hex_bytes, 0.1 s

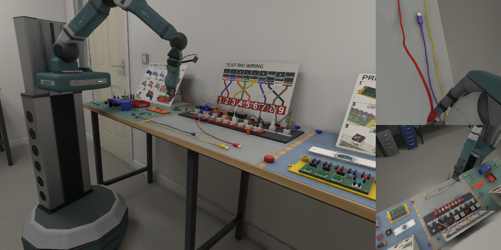R -67 158 1073, -4 78 63, -28 59 -76, 1, tips 15 39 124, 15 66 126, 7 45 63. Base. Camera 297, 1 27 96, 100 -3 0

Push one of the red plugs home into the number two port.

86A7D880E7FD85072BFF9800800800800800800800800800800800800
